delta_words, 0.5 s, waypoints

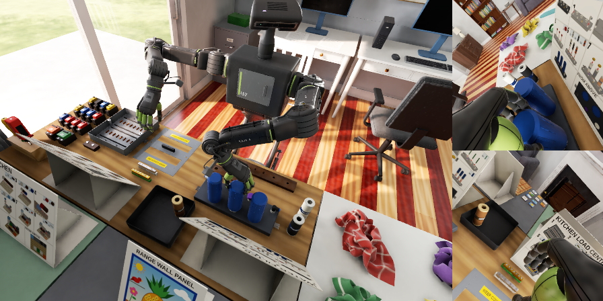R -268 624 739, -1 100 1, -33 0 -94, 52, tips 15 14 124, 21 81 126, 4 81 125, -12 81 122, -28 83 109. L 76 718 490, 0 100 0, -96 0 28, 51, tips 15 -15 124, 22 -80 126, 4 -82 125, -12 -75 122, -28 -77 109. Base. Camera 891, 4 72 69, 100 -5 0

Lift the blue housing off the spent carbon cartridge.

R right 31 down 6 near 23 ccw 2 open 5t500497500i500502499m500503500r500503500l500503500 L left 1 up 44 tipaway 0 close 14t502461488i498522496m501514497r500503499l500500500 B500500500
